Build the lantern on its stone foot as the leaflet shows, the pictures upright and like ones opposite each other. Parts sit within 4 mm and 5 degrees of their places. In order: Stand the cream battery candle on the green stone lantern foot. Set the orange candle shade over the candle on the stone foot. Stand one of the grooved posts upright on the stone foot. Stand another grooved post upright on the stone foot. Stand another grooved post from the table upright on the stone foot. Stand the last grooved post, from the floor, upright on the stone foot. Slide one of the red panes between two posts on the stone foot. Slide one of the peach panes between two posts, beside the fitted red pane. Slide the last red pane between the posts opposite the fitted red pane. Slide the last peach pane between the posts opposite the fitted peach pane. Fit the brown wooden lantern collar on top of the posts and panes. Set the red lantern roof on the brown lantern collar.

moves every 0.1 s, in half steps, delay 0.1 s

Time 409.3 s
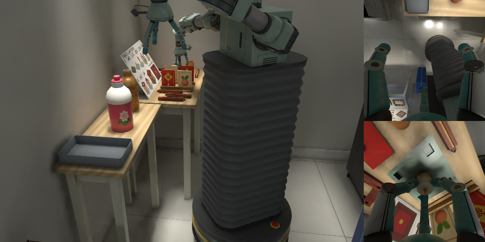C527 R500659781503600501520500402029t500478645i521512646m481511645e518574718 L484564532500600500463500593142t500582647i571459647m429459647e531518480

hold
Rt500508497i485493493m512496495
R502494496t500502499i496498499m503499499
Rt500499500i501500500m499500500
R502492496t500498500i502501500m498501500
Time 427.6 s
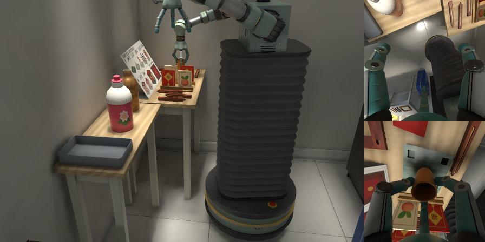C527 R501651781500600501587501450044t500469646i526515646m474515646e568568778 L493564617500600500498500600142t500582647i571459647m429459647e519518553

hold
R502498498
R502502498
R502506498
R502510498
R502510498
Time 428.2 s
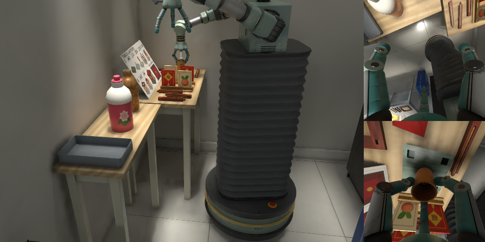C527 R501651781500600501587501450044t500469646i526515646m474515646e567568778 L492564617500600500498500600142t500582647i571459647m429459647e519518553

R502510498m518490493
R502508498
R502510498
hold
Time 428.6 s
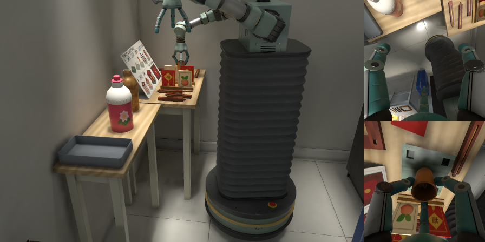C527 R501654781500600501587501450044t500470646i526515646m474515646e567569777 L493564617500600500498500600142t500582647i571459647m429459647e519518553

R502504498
hold
hold
R502498498t500511496i486491494m514492495
R502496498t500504499i495497499m505497499
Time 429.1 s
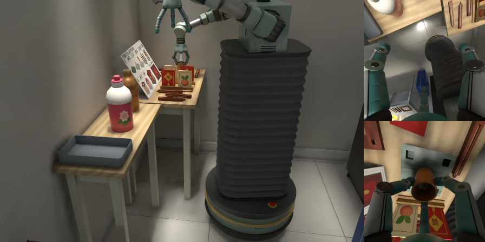C527 R501655781500600501587501450045t500469646i527515646m474515646e567569777 L493564617500600500498500600142t500582647i571459647m429459647e519518553

Rt500499500i501500500m499500500
R502492498t500498500i502501500m498501500
R502488498t500497500i503502500m497502500
R502476498t500496500i503502500m497502500
R502448498t500494500i505503500m494503500
R512424497500498500500
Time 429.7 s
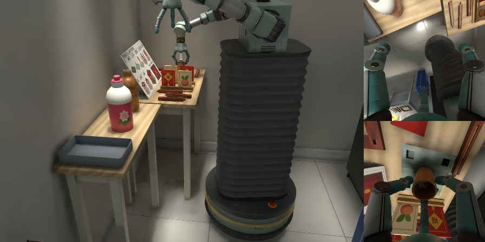C527 R501653781500600501587501450053t500465646i530517646m470517647e567569777 L492564617500600500498500600142t500582647i571459647m429459647e519518553

R553428491500488500500
R601450484500476500500
R639482480500466500500
R654508477498462500500
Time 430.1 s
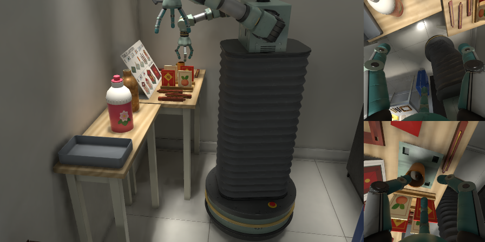C527 R513643780500600502592501460062t500461646i534519646m466519647e581562781 L492564617500600500498500600142t500582647i571459647m429459647e519518553

R635544478498462498500
R607574482498468498500
R565582488498476498500
R533572492498484500500
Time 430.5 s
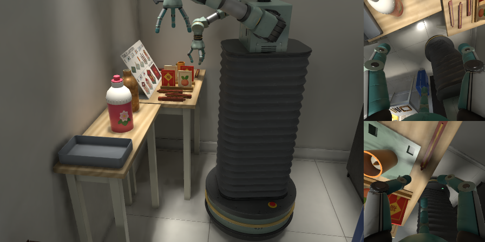C527 R531651777500600501597500477062t500461646i534519646m466519647e592558782 L493564617500600500498500600142t500582647i571459647m429459647e519518553

R512546497
hold
R504504498
hold
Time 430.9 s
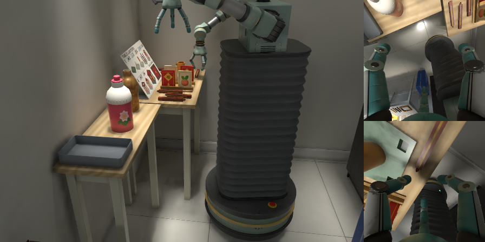C527 R533659777500600500598500482062t500461646i534519646m466519647e592559782 L492564617500600500498500600142t500582647i571459647m429459647e518518553

hold
hold
hold
hold
R502496500500492500500t500503500i497498500m504498500
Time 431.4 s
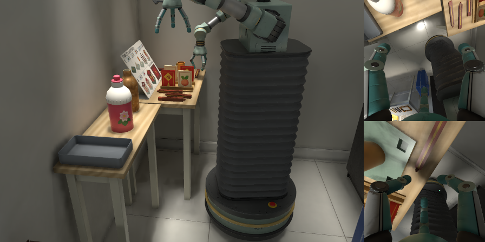C527 R533659777500600500598500482062t500461646i534519646m466519647e592559782 L493564617500600500498500600142t500582647i571459647m429459647e519518553

R502496502500480500500t500511500i490495500m510495500
R502496508500462500500t500504500i495497499m506497499
R501496512500448500500i499499500m502499500
R499496514500438502500t500502500i499499500m501499500
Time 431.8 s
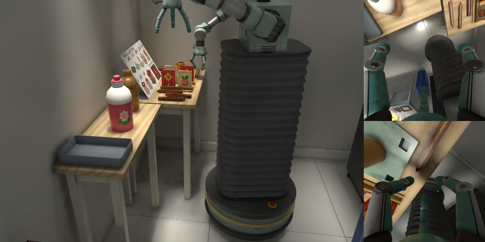C527 R533659777500600500600500491048t500468646i528516646m472516646e591559782 L493564617500600500498500600142t500582647i571459647m429459647e519518553

R499496512500434502500t500508498i492495498m508495498
R499496510500444502500t500502500i498499500m502499500
R502496508500458500500t500501500i499500500m502499500
R502496504500476500500t500506499i493496498m508496498
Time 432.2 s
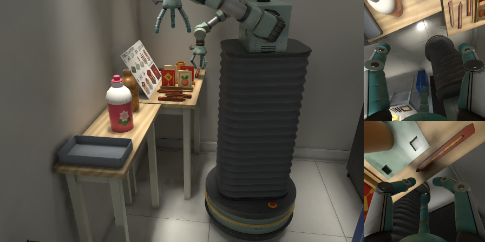C527 R533659780499600500597501526039t500472645i524513645m476513645e592559782 L493564617500600500498500600142t500582647i571459647m429459647e519518553

R502496502500488500500t500501501i499500501m500500501
R502496498t500503500i495497499m505498499
Rt500498502i503502502m496502502
Rt500499501
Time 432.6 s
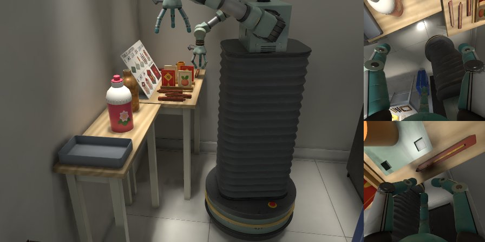C527 R533659780499600499593501536035t500473646i522513645m479512646e592559782 L493564617500600500498500600142t500582647i571459647m429459647e519518553

hold
Rt500499500
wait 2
R502516498
R504538498
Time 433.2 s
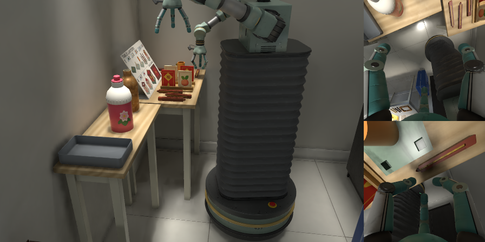C527 R533658780499600499593501536039t500472647i524514647m476514647e592559782 L493564617500600500498500600142t500582647i571459647m429459647e519518553

R504560498
R502568498
R502558500
R502540504
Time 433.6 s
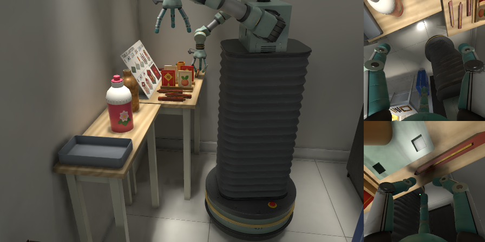C527 R533667780500600499593501536039t500472647i524514647m476514647e588562781 L493564617500600500498500600142t500582647i571459647m429459647e519518553

R505520514
R507508522
R510500537
R511498549
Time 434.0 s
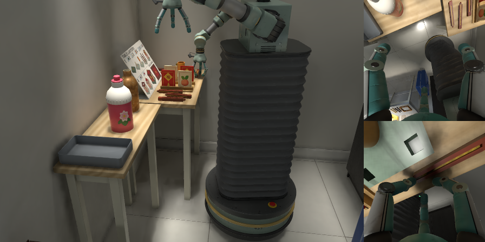C527 R533672782499600499593501536039t500472647i524514647m476514647e585565781 L492564617500600500498500600142t500582647i571459647m429459647e519518553

R513494559
R511490559
R508476540
R505464518
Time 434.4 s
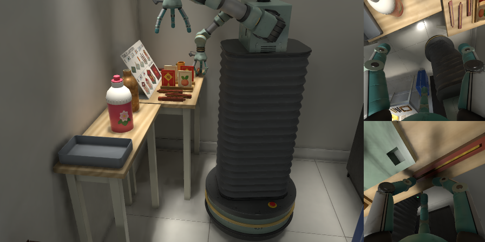C527 R535672791499600499593501536039t500472647i524514647m476514647e586564781 L493564617500600500498500600142t500582647i571459647m429459647e518518553

R502466502
R502476498
hold
hold
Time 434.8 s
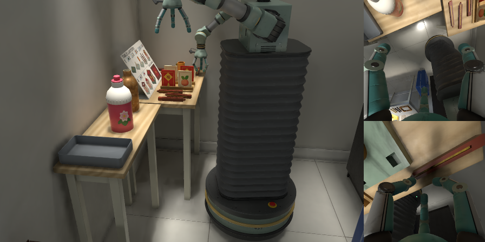C527 R535668794499600500593501536039t500472647i524514647m476514647e588562782 L493564617500600500498500600142t500582647i571459647m429459647e519518553

hold
hold
hold
hold
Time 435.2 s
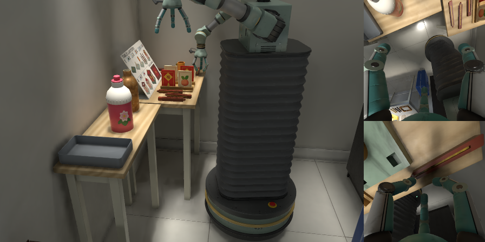C527 R535667794499600499593501536039t500472647i524514647m476514647e588562782 L492564617500600500498500600142t500582647i571459647m429459647e519518553

R498492496500486500500t500497500i503502500m497502500
R494486496502470500500
R488478495502446500500t500498500
R486470497502426500500
R482464497500410500500
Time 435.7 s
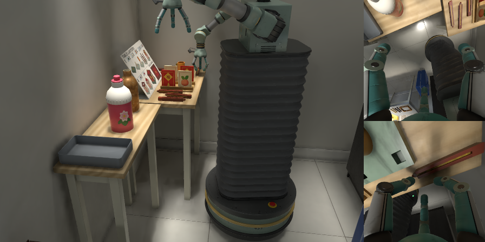C527 R534666793500600500587500549045t500469647i526516647m473515647e588562782 L493564617500600500498500600142t500582647i571459647m429459647e519518553

R480460495500402498500
R478460495500400498500
R480464495500406500500
R484480495500424500500
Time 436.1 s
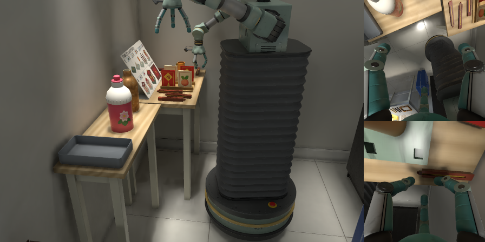C527 R531661793500600500551500586046t500469647i527516647m473516647e588561782 L493564617500600500498500600142t500582647i571459647m429459647e519518553

R490496497500448500500
R496504498500470500500
hold
hold
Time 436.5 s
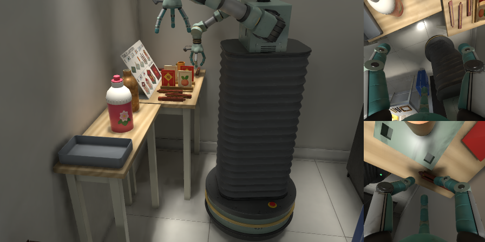C527 R529659793500600500518500598046t500469647i527516647m473516647e587561782 L493564617500600500498500600142t500582647i571459647m429459647e519518553

hold
hold
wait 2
R502512498
R504530496
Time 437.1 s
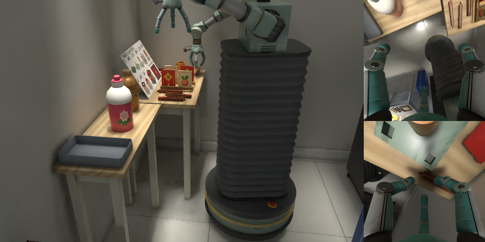C527 R529659793500600500515500599046t500469647i527516647m473516647e587562781 L493564617500600500498500600142t500582647i571459647m429459647e519518553

R504558496
R504574498
R502574498
R504558498
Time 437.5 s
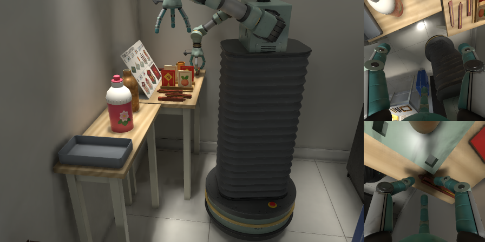C527 R529667793500600500516500599046t500469647i527516647m473516647e584565781 L493564617500600500498500600142t500582647i571459647m429459647e519518553

R502534498
hold
hold
hold
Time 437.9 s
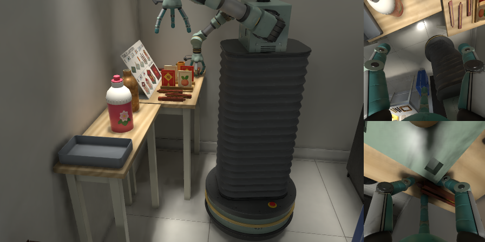C527 R529675793500600500516500599046t500469647i527516647m473516647e581569780 L492564617500600500498500600142t500582647i571459647m429459647e519518553

hold
Ri495497501m505497501
Ri496498501m504498501
Ri496498501m504498501
Ri496497501m504498501
